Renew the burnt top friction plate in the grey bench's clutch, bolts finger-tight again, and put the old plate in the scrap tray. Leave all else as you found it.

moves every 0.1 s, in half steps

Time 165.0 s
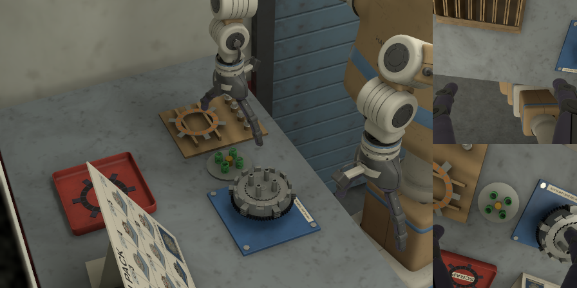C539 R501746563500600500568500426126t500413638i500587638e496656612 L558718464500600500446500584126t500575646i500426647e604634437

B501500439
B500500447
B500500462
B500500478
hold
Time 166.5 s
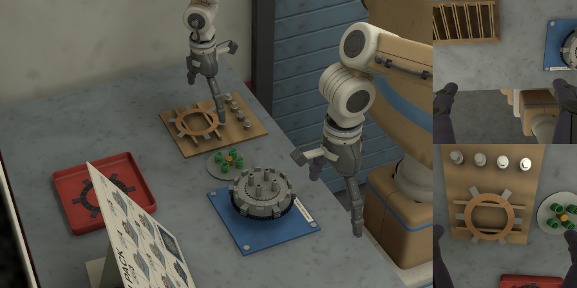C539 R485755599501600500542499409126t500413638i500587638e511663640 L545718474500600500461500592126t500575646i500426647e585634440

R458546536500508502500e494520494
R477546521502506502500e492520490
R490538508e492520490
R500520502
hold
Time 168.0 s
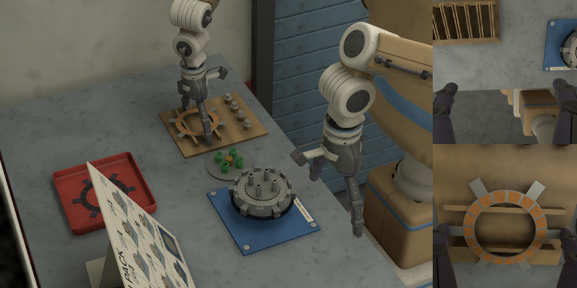C539 R480775603501600500539500408126t500420643i500580643e508675638 L545718474500600500461500592126t500575646i500426647e585634440

Rt500501500i500495502
Rt500505502i500488504
Rt500509504i500482506
Rt500510504
Rt500513505i500483506
R504490500
R504480500
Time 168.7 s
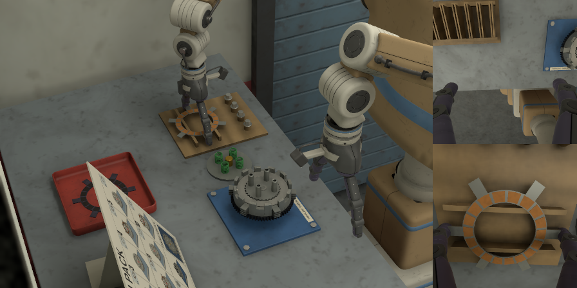C539 R480775603500600500539500408126t500421643i500578644e509675638 L545718474500600500461500592126t500575646i500426647e585634440

R502470500t500511504
R502466500
R502466498
R504470498
R504482500
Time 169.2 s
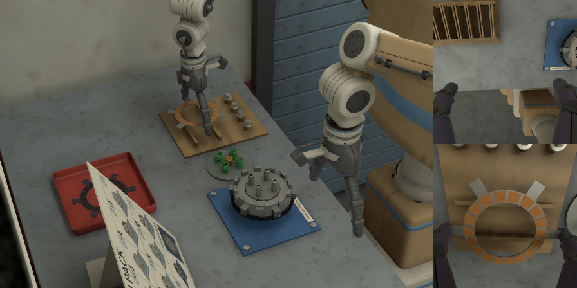C539 R480767603500600500539500408126t500422644i500578644e510671640 L545718474500600500461500592126t500575646i500426647e585634440

R502492500
hold
hold
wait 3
R502496502
hold
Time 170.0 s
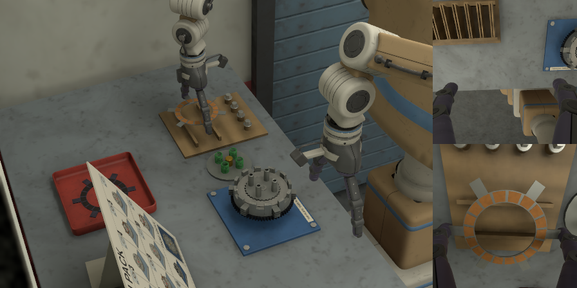C539 R480767603500600500539500408126t500422644i500578644e510671640 L545718474500600500461500592126t500575646i500426647e585634440

hold
hold
R504478498
R506458496
R513436479500496500500
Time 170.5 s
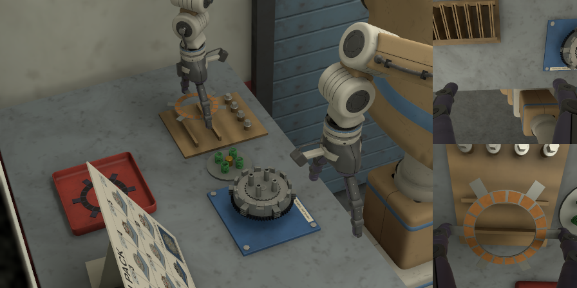C539 R480761603500600500539500408126t500422644i500578644e510669641 L545718474500600500461500592126t500575646i500426647e585634440

R522424459500492500500
R535440430500486500500e490458460
R547464404500480500500e483456433
R553478393500478500500e480468419
R555484393500478498500
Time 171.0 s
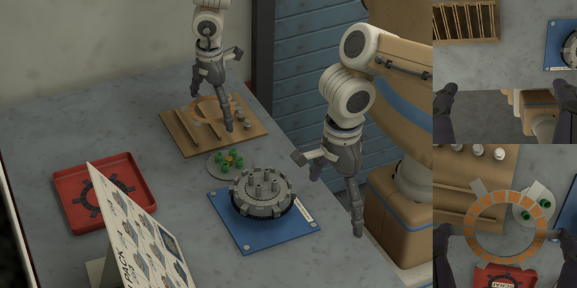C539 R491749579499600500554501416126t500422644i500578644e508659629 L545718473500600500461500592126t500575646i500426647e586634440

R555488395500478498500
R555490395500480500500
R557492391498480500500
R557492389498478498500e505492394
R555496391498476498500
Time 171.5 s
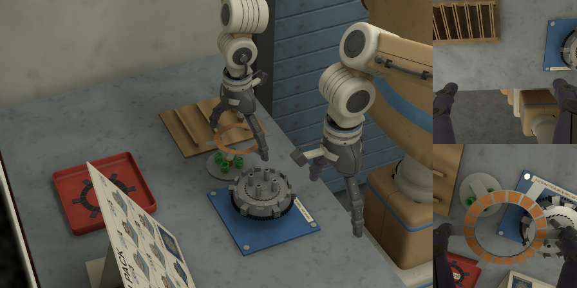C539 R506748550500600501570500428126t500422644i500578644e506656601 L545718474500600500461500592126t500575646i500426647e585634440

R553500397498478500500
R549502405498480500500
R540502424498484500500
R528514451498490500500
R513522479
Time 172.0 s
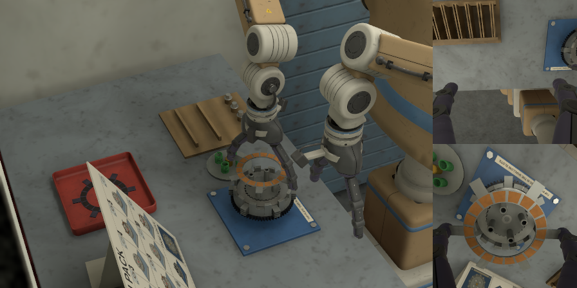C539 R516751529500600500580500439126t500422644i500578644e511659579 L545718473500600500461500592126t500575646i500426647e585634440

R504514496
hold
hold
hold
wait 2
R500498504
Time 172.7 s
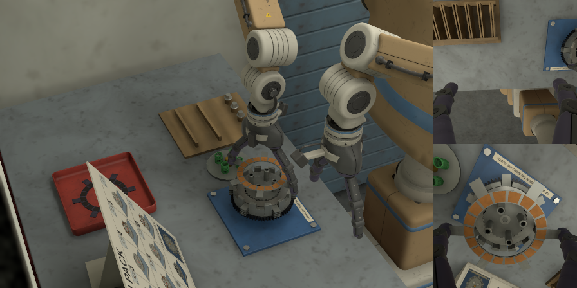C539 R516752529500600500579500439126t500422644i500578644e511660578 L545718473500600500461500592126t500575646i500426647e585634440

R498498506
R500498504
hold
hold
R504510500500498500500
R506520500
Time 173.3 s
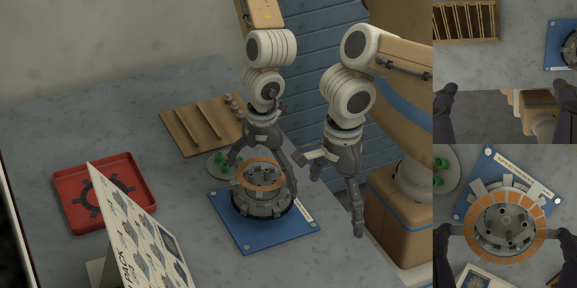C539 R516753529500600500580500440126t500422644i500578644e511661578 L545718473500600500461500592126t500575646i500426647e585634440

R504524500
R502524502
R502520502
R502512502
R502510502
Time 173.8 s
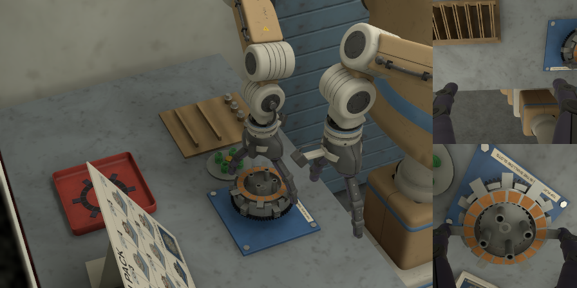C539 R516759529500600500580500440126t500422644i500578644e511665577 L545718473500600500461500592126t500575646i500426647e585634440

R502510502
R502510502
R502510502
hold
hold
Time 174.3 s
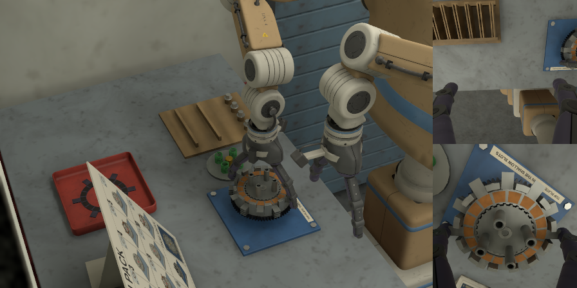C539 R516762529500600500580500440126t500422644i500578644e511667576 L545718473500600500461500592126t500575646i500426647e585634440

R502498502
hold
Rt500508503i500487505
Rt500503501i500496502
Rt500499499i500501499
Rt500497498i500503498
Rt500495497i500505497
Rt500492495i500508495
Rt500494497i500505497
Rt500497498
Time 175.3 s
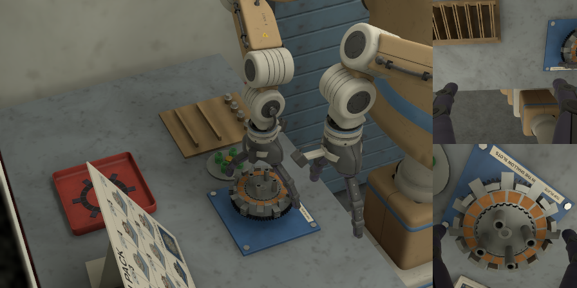C539 R516763529500600500580500440126t500414639i500585640e511667576 L545718473500600500461500592126t500575646i500426647e585634440

hold
hold
R502494502t500508505i500494504
R502478502t500512507i500488507
R502458502t500512507i500488507e504466504
R500440502t500509504i500488505e506456506
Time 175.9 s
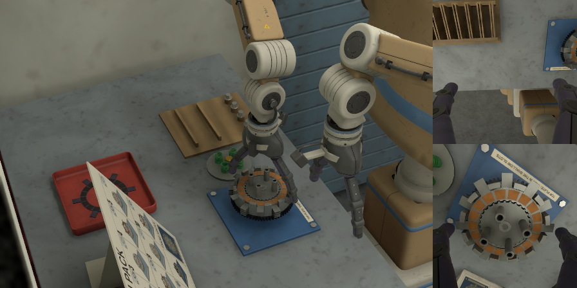C539 R516758529500600499580500440126t500423644i500578644e511664577 L545718473500600500461500592126t500575646i500426647e585634440

R500430506502496500500t500506502i500489502
R495442520502486500500t500505501i500488501
R488464535500474500500t500504500i500488500
R480484545500468500500t500506500i500489500
R478494551500464500500t500510500i500489500
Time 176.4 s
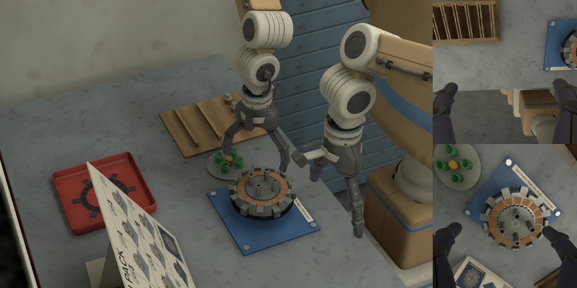C539 R513746536500600500591500458108t500434646i500558647e510655585 L545718473500600500461500592126t500575646i500426647e585634440

R478498551500462500500t500510500i500489500
R480498549500462500500t500509500i500489500
R480498551502462500500t500507500i500489500
R480496551502462500500t500507500i500488500
R480498551500464500500t500507500i500488500
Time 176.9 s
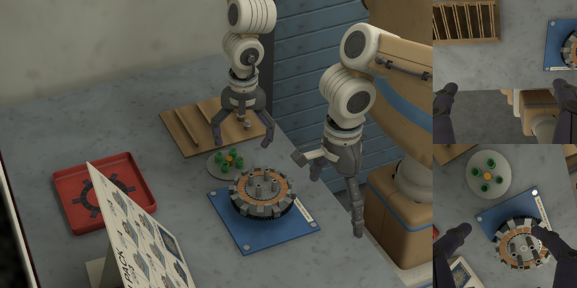C539 R507746550500600500600500493078t500447647i500542647e507653598 L545718473500600500461500592126t500575646i500426647e585634440

R480498549500464500500t500508500i500488500e498490542
R480500549500462500500t500509500i500488500
R480502549500462500500t500509500i500488500
R482512547500464500500t500509500i500488500
R482522543502468500500t500510500i500493500
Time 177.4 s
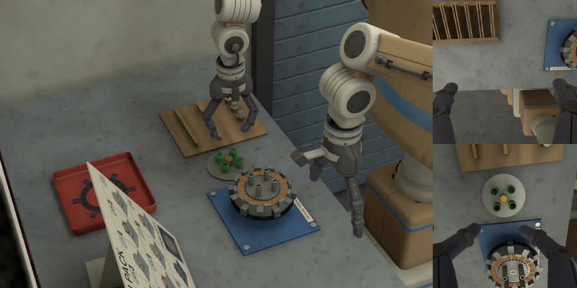C539 R501748563501600500596500528048t500460647i500525647e507652610 L545718474500600500461500592126t500575646i500426647e585634440

R488532535502476502500t500512500i500494500
R491540522500482502500t500512500i500496500
R497546514t500513500
R500546506500496500500t500503499i500495499
R502544502t500505498i500491497
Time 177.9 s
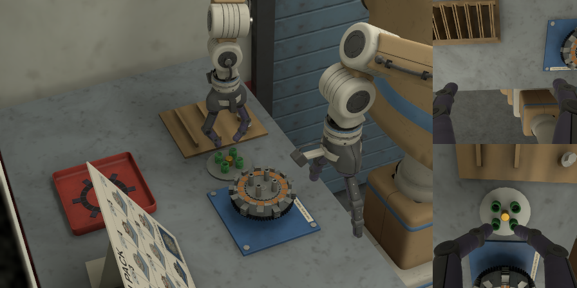C539 R499761568501600500592499539028t500475646i500519646e505659612 L545718474500600500461500592126t500575646i500426647e585634440

R502538500t500503499i500497499
R502522500t500508499i500494498
Rt500510498i500491497
Rt500499501i500502501
Rt500498501i500507502
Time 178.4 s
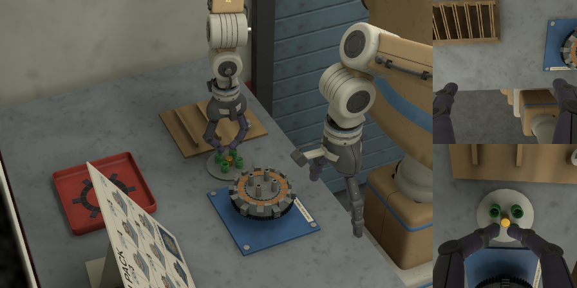C539 R499765568500600500592500539013t500482645i500512644e504663612 L545718474500600500461500592126t500575646i500426647e585634440

Rt500496502
hold
R504496500
R504496498
hold
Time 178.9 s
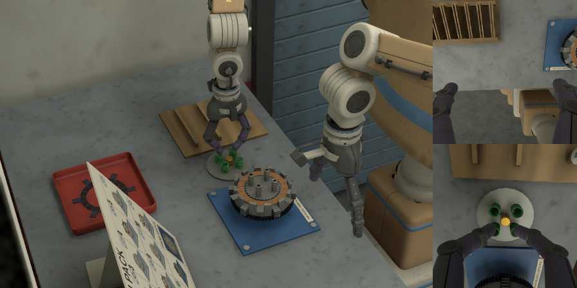C539 R499765568500600500592500539023t500480646i500519646e504663611 L545718474500600500461500592126t500575646i500426647e585634440

hold
hold
R504512500
R506524500
R504526500
R502524500t500506500i500496501
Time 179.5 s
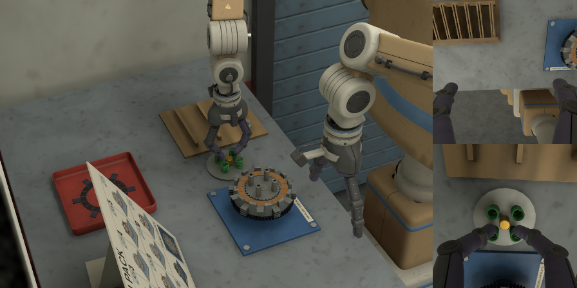C539 R499769567500600500592500539023t500480646i500519646e503666610 L545718474500600500461500592126t500575646i500426647e585634440

R502522500
R502518502t500506500i500495500
R502510502t500501500i500494500
Rt500502499i500498499
Rt500509496i500487495
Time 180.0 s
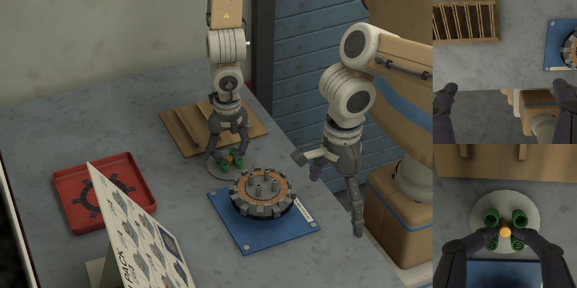C539 R499774568500600500592500539013t500485646i500515647e503669610 L545718474500600500461500592126t500575646i500426647e585634440

Rt500518492i500476488
Rt500523489i500469483
hold
R504490500i500469483
R504480500t500520490
R502472500
R500468500
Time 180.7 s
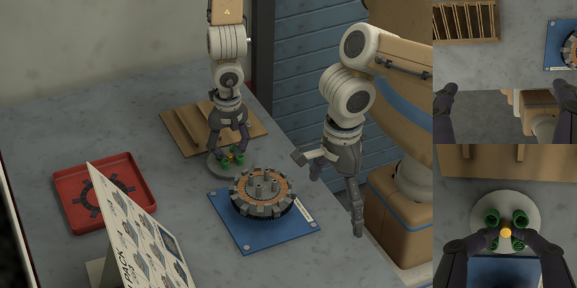C539 R499771568500600500592500539011t500487646i500515646e503667610 L545718474500600500461500592126t500575646i500426647e585634440

R502472500
R502474500
R502484500
hold
R502496500
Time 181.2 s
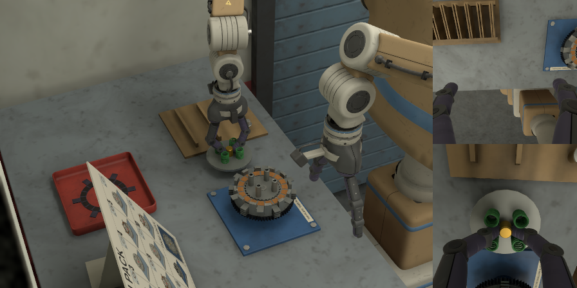C539 R499767568500600500592500539011t500487646i500515646e503664611 L545718474500600500461500592126t500575646i500426647e585634440

hold
R502492500
R502480500
R502464500
R504444500
R504428498
